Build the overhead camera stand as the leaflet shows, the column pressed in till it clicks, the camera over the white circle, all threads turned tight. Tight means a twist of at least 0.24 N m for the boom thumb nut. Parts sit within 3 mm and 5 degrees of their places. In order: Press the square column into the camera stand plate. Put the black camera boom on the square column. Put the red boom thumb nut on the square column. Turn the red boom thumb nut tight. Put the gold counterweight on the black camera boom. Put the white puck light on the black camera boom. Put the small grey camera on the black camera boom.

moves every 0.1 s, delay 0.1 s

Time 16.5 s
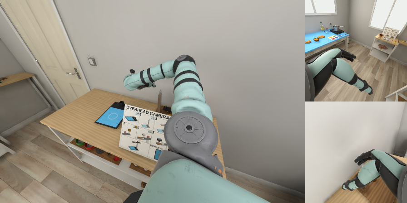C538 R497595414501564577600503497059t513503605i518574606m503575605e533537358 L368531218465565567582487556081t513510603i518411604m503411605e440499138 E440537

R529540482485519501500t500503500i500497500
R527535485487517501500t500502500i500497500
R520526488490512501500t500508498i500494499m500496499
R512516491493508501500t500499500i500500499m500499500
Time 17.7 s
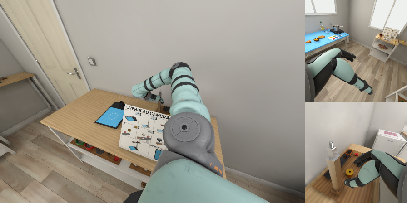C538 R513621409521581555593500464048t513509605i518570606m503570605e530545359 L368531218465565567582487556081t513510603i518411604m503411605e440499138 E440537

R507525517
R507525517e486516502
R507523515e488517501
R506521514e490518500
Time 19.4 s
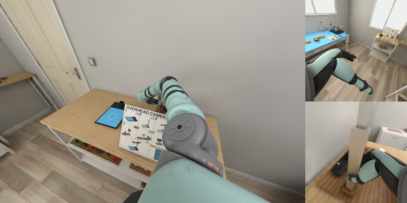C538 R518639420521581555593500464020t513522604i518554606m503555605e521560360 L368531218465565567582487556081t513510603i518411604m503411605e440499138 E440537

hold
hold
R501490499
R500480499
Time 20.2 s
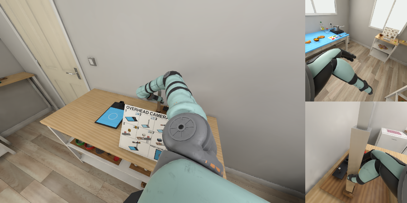C538 R516625420520581555594500465020t512522605i519554606m503555606e525550360 L368531218465565567582488556081t513510603i518411604m503411605e440499137 E440537

R474464498501496500500
R476472498500496500500
R482479498
R489486498500498499500t504520494i498487495
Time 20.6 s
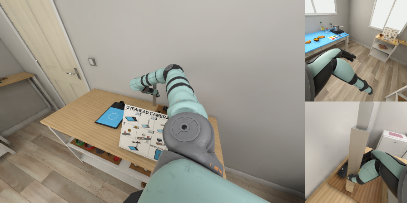C538 R504611420517581556596500471020t512522605i519554606m503555606e524545360 L368531218465565567582487556081t513510603i518411604m503411605e441499138 E440537

R495492499
hold
hold
hold
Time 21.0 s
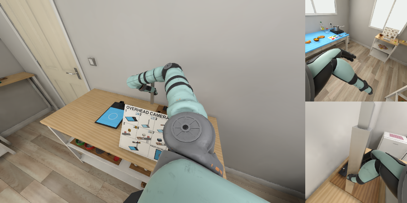C538 R503609420517581557596500472020t514522605i517554606m503554605e523544359 L368531218465565567582487556081t513510603i518411604m503411605e441499138 E440537

hold
B505501499
B515504498
B526506496
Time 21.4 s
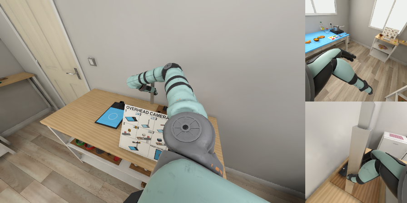C538 R502609421516581557596500472020t514522605i517554606m503554605e520545360 L368531218464565567582488556081t513510603i518411604m503411605e438499138 E440537

B535508493
B543510492
Rt501520493 B551512491
B557514490
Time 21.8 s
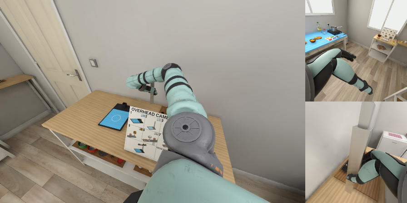C538 R502609420517581557596500472020t514522605i517554606m503554605e521545360 L368531218464565567582488556081t513510603i518411604m503411605e439499138 E440537

B561514489
B563514489
B563515489
B562515489
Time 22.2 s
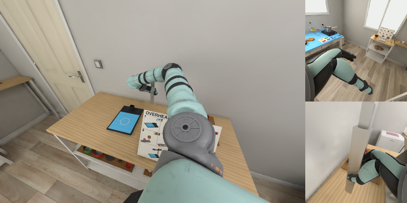C538 R502609420517581557596500472020t513522604i517554606m503554605e522545359 L368531218465565567582487556081t513510603i518411604m503411605e440499138 E440537

B559514489
B554513490
B548511491
Rt501519494 B540509493
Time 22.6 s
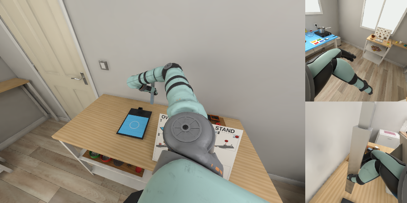C538 R504609420517581557596499472020t513522604i517554606m503554605e525544359 L369532218465565567582487556081t513510603i518411604m503411605e442499137 E440537

R504498498500500501500 B530507495
B520505496
B510502498
hold
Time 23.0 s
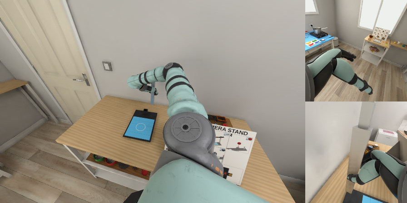C538 R504609420517581556596500472020t513522604i517554606m503554605e526544359 L369532218465565567582487556081t513510603i518411604m503411605e443499136 E440537

hold
hold
hold
hold
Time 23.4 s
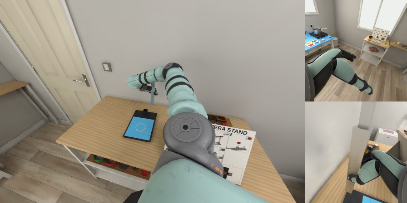C538 R502609420516581557596500472020t513522604i517554606m503554605e522545360 L368531218464565567582488556081t513510603i518411604m503411605e439499138 E440537

R492502499500499500500 L497500499
R487507498500498500500
R480512497500497500500
R475516496501496500500
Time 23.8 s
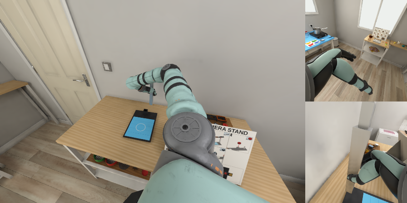C538 R497613420515581557597500474020t513522604i517554606m503554605e518548360 L368531218465565567582487556081t513510603i518411604m503411605e441499137 E440537

R476519497501496500500
R480521497500497500500
R487518498500498500500
R495512498
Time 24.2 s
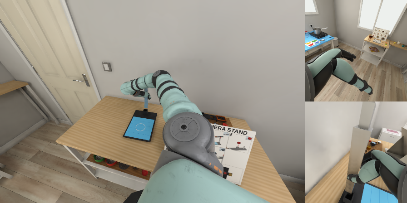C538 R488622420513581557598499478020t513522604i517554606m503554605e509555359 L368531218465565567582487556081t513510603i518411604m503411605e441499138 E440537

R500505498
hold
hold
hold
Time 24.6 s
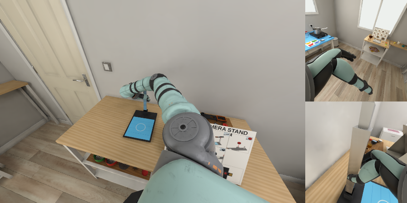C538 R488625420513581558598499479020t513522604i517554606m503554605e509556359 L368531218465565567582487556081t513510603i518411604m503411605e441499137 E440537

hold
Re503505500
Re507512501
Re510515500
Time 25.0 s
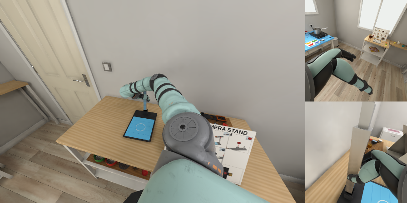C538 R488625420513581557598499479020t513522604i517554606m503554605e510559359 L368531218465565567582487556081t513510603i518411604m503411605e441499138 E440537

Re508516500
R501497499e507516499
Re507518498
Rt500519494m501493497e505517498
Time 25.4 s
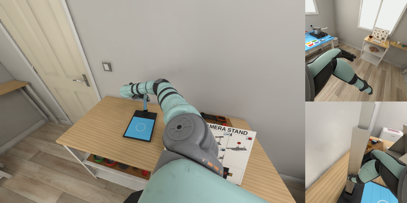C538 R488625420513581557598499479020t513522604i517554606m503554605e514566359 L368531218465565567582487556081t513510603i518411604m503411605e441499137 E440537

hold
hold
hold
hold
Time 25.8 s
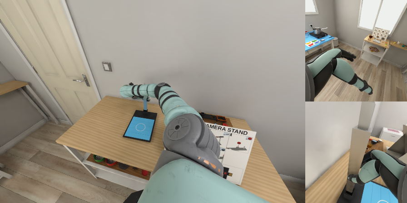C538 R488625420513581558598499479020t511522604i517554606m504555605e515568358 L368531218465565567582487556081t513510603i518411604m503411605e441499137 E440537

R500500498500501500500
R499502498499502501500
R498502499t503519495
R499502499499501500500
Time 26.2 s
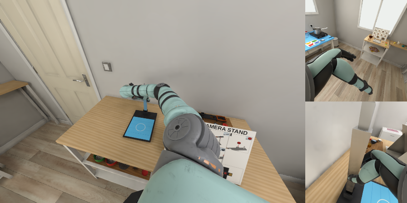C538 R487626420513581557597500477020t511522604i517554606m504555605e513569358 L368531218465565567582487556081t513510603i518411604m503411605e441499138 E440537

R500502498
R500503498
R500503498
R501504498
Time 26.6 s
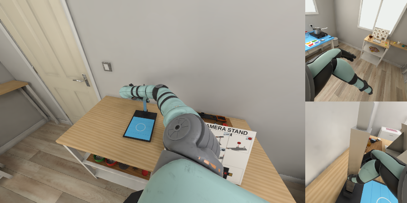C538 R487628420514582556597499476020t512521605i517553605m504554605e512570358 L368531218465565567582487556081t513510603i518411604m503411605e441499138 E440537

R501505499
R500498500
hold
hold
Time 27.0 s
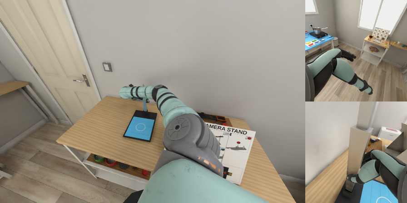C538 R487628420514582556597499477020t513521605i517553605m504554605e511570358 L368531218465565567582487556081t513510603i518411604m503411605e441499138 E440537

hold
R502498498
hold
R501496499
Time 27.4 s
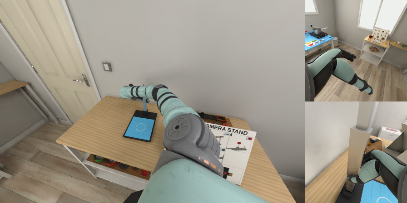C538 R487628420514582556597500477020t513521605i517553605m504554605e512570358 L368531218465565567582487556081t513510603i518411604m503411605e441499138 E440537

R501491499
R501489499
R501492499
hold
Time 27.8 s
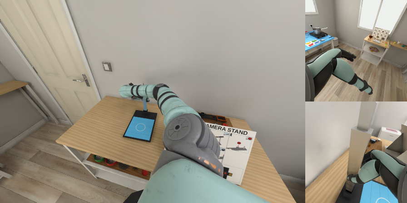C538 R487625419514582556597500477020t512521605i517553605m504554605e513569358 L368531218465565567582487556081t513510603i518411604m503411605e441499137 E440537

hold
Rt502521493i501488496m500495498
R500498499
R501500499500499502500
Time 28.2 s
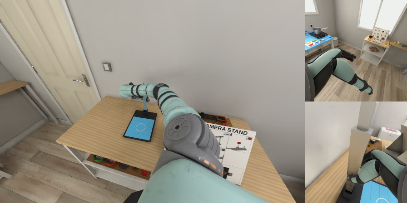C538 R487625420514582556597499477020t513521605i518553605m504554605e513569358 L368531218465565567582487556081t513510603i518411604m503411605e441499138 E440537

R501502498499498503500
R502502498499497503500
R502502499
R501503499
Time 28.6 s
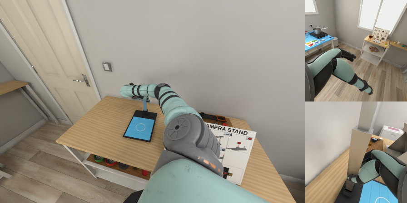C538 R487627420509583555598503480020t512522605i519553605m504555605e515569358 L368531218465565567582487556081t513510603i518411604m503411605e441499137 E440537

R500503498
R500503498
R500497499
hold
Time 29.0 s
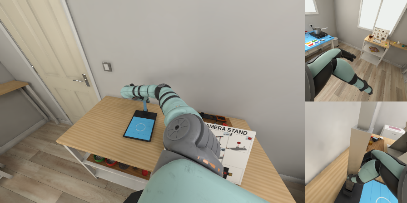C538 R487628420509583555598503480020t513522605i519553605m504555605e515569359 L368531218465565567582487556081t513510603i518411604m503411605e441499138 E440537

hold
hold
hold
R501498498
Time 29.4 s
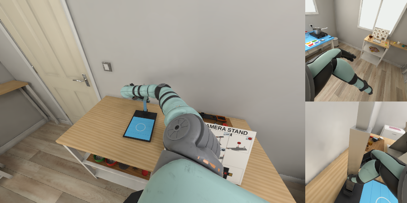C538 R487628420509583555598503480020t512522605i519553605m504555605e515569358 L368531218465565567582487556081t513510603i518411604m503411605e441499137 E440537

R501496498t503520494m500493498
R501491498
R501488499
R501492499500500501500
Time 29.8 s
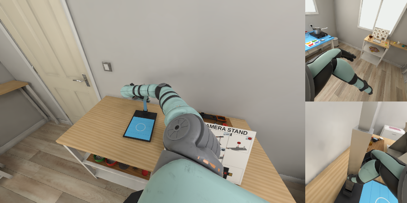C538 R488625420509583555598503480020t513522605i519553605m503555605e516568359 L368531218465565567582487556081t513510603i518411604m503411605e441499138 E440537

hold
hold
R500498498
R500500498500501500500
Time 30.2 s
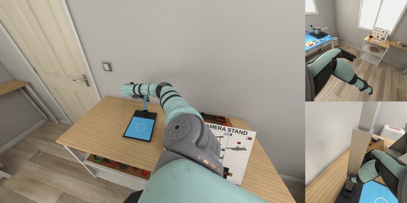C538 R487625419508583555598504479020t513522605i519553605m503555605e516567359 L368531218465565567582487556081t513510603i518411604m503411605e441499138 E440537

R500502498499502500500
R500503498499503500500
R500503498
R500503499
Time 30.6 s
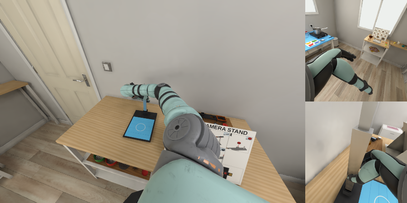C538 R487628419510584554597503476020t513522605i519553605m503555605e514569358 L368531218465565567582487556081t513510603i518411604m503411605e441499137 E440537

R500503499
R501502498
R501502498
R501502499
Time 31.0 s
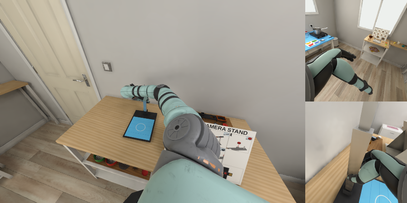C538 R487630419510584554597503476020t513522605i519553605m503555605e514570358 L368531218465565567582487556081t513510603i518411604m503411605e441499138 E440537

R500502499
R500503498
R500502498t504520494i498488496m500493497
hold
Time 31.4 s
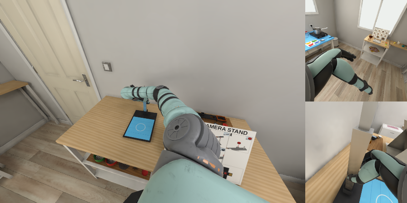C538 R487632419510584554597503477020t513522605i518553605m503555605e513572357 L368531218465565567582487556081t513510603i518411604m503411605e441499137 E440537

hold
R501504499
R501510499t504529489i499482493m501491496
R500511498t505534485i499478490m501489495
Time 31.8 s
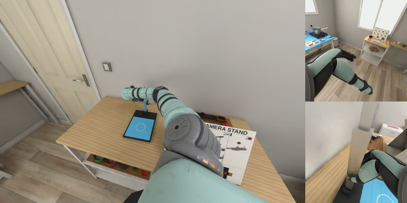C538 R487634419510584554597503477020t514522605i517553605m503554605e512573357 L368531218465565567582487556081t513510603i518411604m503411605e441499138 E440537

R500512498t505535484i500477490m500488495
R501510498
R501507499t504535484
R500507498500500501500
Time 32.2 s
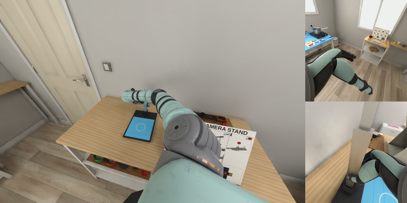C538 R487639420510583554597503477019t513522605i514553605m502554605e510576356 L368531218465565567582487556081t513510603i518411604m503411605e441499138 E440537

R500509498
R500512499
R500513499
R500507500
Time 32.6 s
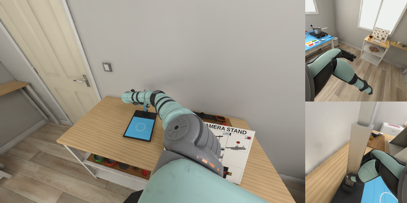C537 R487640420510583555597504477019t517522605i514553605m502554605e509577357 L368532218465565567582487556081t513510603i518411604m503411605e440499139 E440537

R501500501
R501496501
R501493500
R501493499
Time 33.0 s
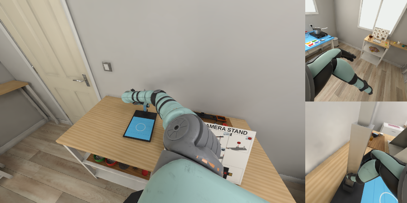C538 R487639419510584554597503477019t515522605i513553605m502554605e510576356 L368531218465565567582487556081t513510603i518411604m503411605e441498137 E440537

hold
hold
hold
R500499498
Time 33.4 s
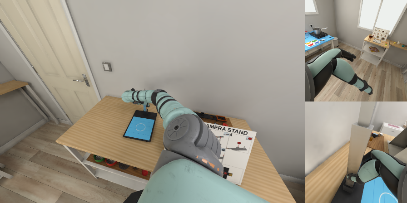C538 R487639419510584554597504477019t515522605i513553605m502554605e511576356 L368531218465565567582487556081t513510603i518411604m503411605e441499137 E440537

R500502499
R500505499
R501506499
R501508499
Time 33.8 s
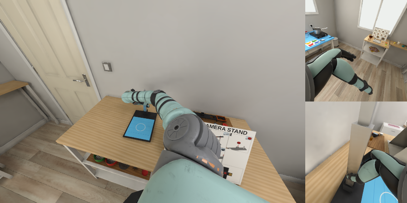C538 R487640420510583554597504477019t516522605i513553605m502554605e509577356 L368531218465565567582487556081t513510603i518411604m503411605e441499138 E440537

R501511499
R501513500
R501514501
R501509501499501501500
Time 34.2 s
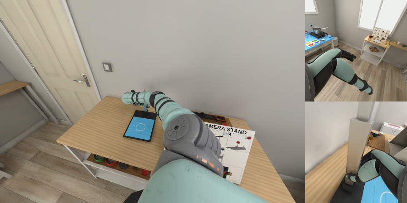C537 R487642420510583555597503477019t518522605i514553605m502553604e508578356 L368532218465565567582487556081t513510603i518411604m503411605e440499139 E440537

R501504501
R501501501
R501497501
R501495500
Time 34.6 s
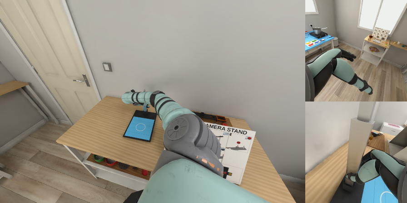C538 R487641419510584554597504477019t516522605i513553605m502554605e509577356 L368531218465565567582487556081t513510603i518411604m503411605e441499138 E440537

R501493500
R501493499
hold
hold
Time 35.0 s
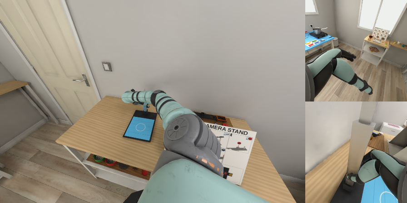C538 R487641419510584554597504476019t515522605i513553605m502554605e510577355 L368531218465565567582488556081t513510603i518411604m503411605e441499137 E440537

R501495499500500500500t502527489i504480492m502490496
R501495499499500500500t501510498i502494499m501497499
R501496499t500499500i499500500m500501500
R501497499499500501500t500499500i498501500m499501500
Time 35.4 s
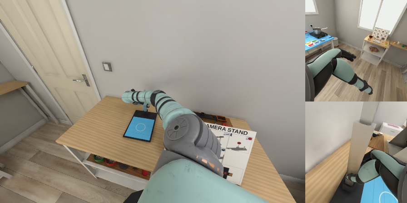C538 R487641419510584553597503476022t515520605i515554606m502555605e510577355 L368531218465565567582487556081t513510603i518411604m503411605e441499137 E440537

R500498499t500499500i499502500m499502500
R500497498499500500500t500499500i499502500m499502500
R499489493499500500500t500496499i499506499m500505499
R498479486t500498500i501503500m501502500
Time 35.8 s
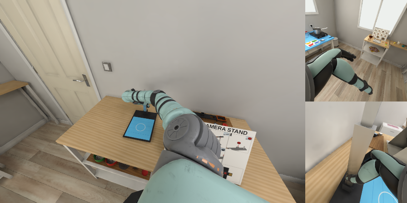C538 R487639418509585551597504476027t515518605i513557605m501558605e511576356 L368531218465565567582487556081t513510603i518411604m503411605e441499138 E440537

R498467478500503502500t499495500i502507500m501507500
R498461472501507504500t499494500i503508500m501508500
R499468474501514509500i503507500m501507500
R501480479501520513500t499497500
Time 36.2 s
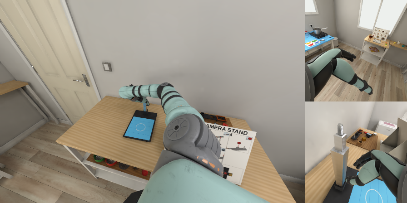C538 R486624407508585552592514462042t514512605i516566605m503567605e520566359 L368531218465565567582487556081t513510603i518411604m503411605e440499138 E440537

R502489485502524514500
R503494488502525515500t499500500i501500500
R504497489502524515500
R504497490502524515500
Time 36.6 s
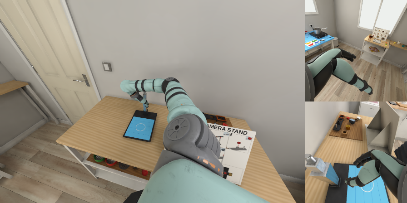C538 R487622402508585553567535434043t513511605i518567605m503567605e526561360 L368531218465565567582487556081t513510603i518411604m503411605e441499138 E440537

R504497490502524516500
R505498489503524515500e519488499
R504498489503524515500
R503498490502524516500
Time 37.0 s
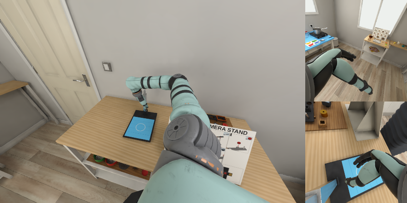C538 R488622399508584554535549420043t513512605i518567605m503567605e534556359 L368531218465565567582487556081t513510603i518411604m503411605e440499138 E440537

R504498490502523516500
R504498490503522515500
R503498491502520513500
R503498493501516510500
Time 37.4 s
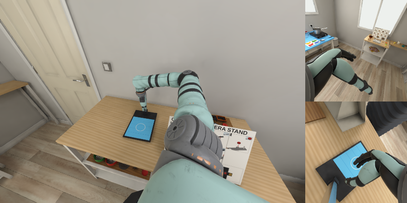C538 R489622395508583555495556417043t513512605i518567605m503567605e543551357 L368531218465565567582487556081t513510603i518411604m503411605e440499138 E440537

R502498495501510507500
R501498496500505504500
R501498498500502502500
hold
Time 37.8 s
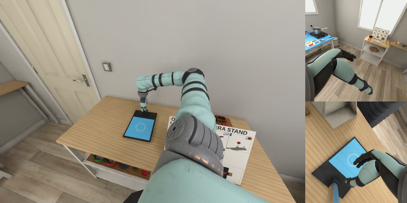C538 R489622394508583555483556419043t513512605i518567605m503567605e546548356 L368531218465565567582487556081t513510603i518411604m503411605e440499138 E440537

hold
hold
R500501499 L501501498
R500507499e500510500 L500507499e502506502
R501514498e501519500 L500514499e503514503
